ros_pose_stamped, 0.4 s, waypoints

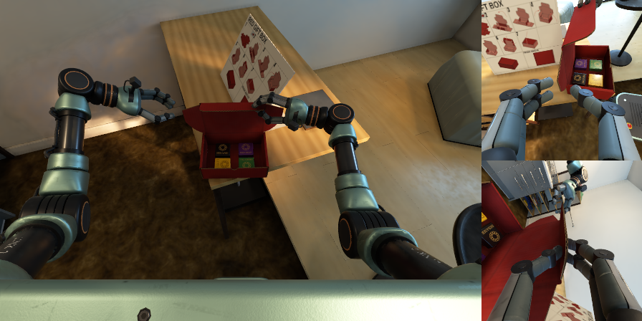R 622 -50 1053, 27 96 -6, 21 0 98, 0, tips 0 -5 144, 12 10 147, -12 7 146. L 629 225 1037, 27 -77 -57, -96 -20 -18, 25, tips 0 22 146, 12 -21 147, -12 -21 147. Base. Head 0 57. Camera 122 1 1532, 54 0 -84, 0 -100 0
right_pose: {position: {x: 0.6220, y: -0.0503, z: 1.0529}, orientation: {x: 0.173, y: 0.706, z: 0.687, w: 0.026}}
right_gripper: {position: 0.0000}
right_thumb: {thumb_x: 0.0000, thumb_y: -0.0051, thumb_z: 0.1438}
right_index: {index_x: 0.0115, index_y: 0.0102, index_z: 0.1466}
right_middle: {middle_x: -0.0115, middle_y: 0.0067, middle_z: 0.1456}
left_pose: {position: {x: 0.6289, y: 0.2252, z: 1.0370}, orientation: {x: 0.662, y: -0.590, z: 0.404, w: 0.224}}
left_gripper: {position: 0.0254}
left_thumb: {thumb_x: 0.0000, thumb_y: 0.0217, thumb_z: 0.1455}
left_index: {index_x: 0.0115, index_y: -0.0209, index_z: 0.1467}
left_middle: {middle_x: -0.0115, middle_y: -0.0207, middle_z: 0.1466}
base: {forward: 0.0000, left: 0.0000, turn_left: 0.000}
head: {pan: 0.000, tilt: 0.999}

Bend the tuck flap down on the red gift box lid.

right_pose: {position: {x: 0.6239, y: -0.0509, z: 1.0324}, orientation: {x: 0.010, y: 0.678, z: 0.710, w: 0.191}}
right_thumb: {thumb_x: 0.0000, thumb_y: 0.0239, thumb_z: 0.1248}
right_index: {index_x: 0.0115, index_y: -0.0203, index_z: 0.1297}
right_middle: {middle_x: -0.0115, middle_y: -0.0163, middle_z: 0.1326}
left_pose: {position: {x: 0.6293, y: 0.2249, z: 1.0370}, orientation: {x: 0.663, y: -0.590, z: 0.403, w: 0.224}}
left_gripper: {position: 0.0261}
left_thumb: {thumb_x: 0.0000, thumb_y: 0.0220, thumb_z: 0.1456}
left_index: {index_x: 0.0115, index_y: -0.0212, index_z: 0.1468}
left_middle: {middle_x: -0.0115, middle_y: -0.0211, middle_z: 0.1467}
base: {forward: 0.0001, left: -0.0001, turn_left: 0.000}
head: {pan: -0.001, tilt: 0.999}
